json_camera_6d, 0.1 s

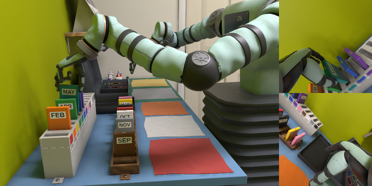R 15 -100 1055, 3 97 25, -100 5 -4, 81, tips 13 -10 103, 18 89 104, 3 90 105. L -209 -14 685, -7 96 25, 100 6 7, 34, tips 12 -7 105, 12 -70 105, 5 -38 52. Base. Camera 345, -3 -97 -25
{"right": {"position": [0.015, -0.100, 1.055], "rotation": [0.053, 0.245, -0.968, -0.998, 0.046, -0.043], "gripper": 0.081, "thumb": [0.013, -0.010, 0.103], "index": [0.018, 0.089, 0.104], "middle": [0.003, 0.090, 0.105]}, "left": {"position": [-0.209, -0.014, 0.685], "rotation": [-0.048, -0.256, 0.966, 0.996, 0.059, 0.065], "gripper": 0.034, "thumb": [0.012, -0.007, 0.105], "index": [0.012, -0.070, 0.105], "middle": [0.005, -0.038, 0.052]}, "base": [0.000, 0.000, 0.000]}

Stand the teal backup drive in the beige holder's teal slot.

{"right": {"position": [0.015, -0.100, 1.055], "rotation": [0.054, 0.245, -0.968, -0.998, 0.046, -0.044], "gripper": 0.081, "thumb": [0.013, -0.010, 0.103], "index": [0.018, 0.089, 0.104], "middle": [0.003, 0.090, 0.105]}, "left": {"position": [-0.208, -0.007, 0.686], "rotation": [-0.048, -0.262, 0.964, 0.996, 0.062, 0.067], "gripper": 0.019, "thumb": [0.013, -0.028, 0.102], "index": [0.015, -0.049, 0.102], "middle": [0.005, -0.038, 0.052]}, "base": [0.000, 0.000, 0.000]}
